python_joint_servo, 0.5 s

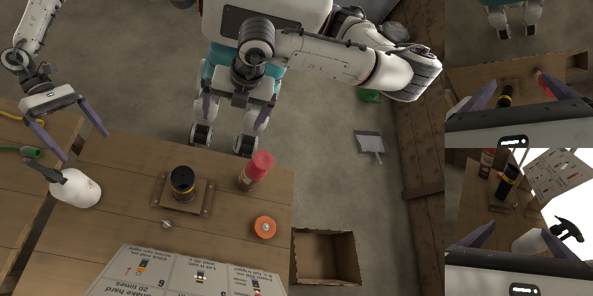R joints 48 90 -66 86 -23 53 -119, 489 -412 184, 52 70 -49, 84 -34 42, 128. L joints 114 11 -89 96 114 -93 86, 370 -18 301, 0 0 -100, 0 100 0, 128. Torso joints 345. Base. Camera 712 -51 845, -42 4 -91, -18 97 13
right.servo_j([0.846, 1.567, -1.154, 1.500, -0.401, 0.928, -2.084])
right.gripper.move(0.128)
left.servo_j([1.992, 0.187, -1.552, 1.672, 1.993, -1.622, 1.502])
left.gripper.move(0.128)
torso.move(0.345)
base.move(0.000, 0.000, 0.000)

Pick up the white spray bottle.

right.servo_j([0.768, 1.606, -1.223, 1.524, -0.124, 0.739, -2.035])
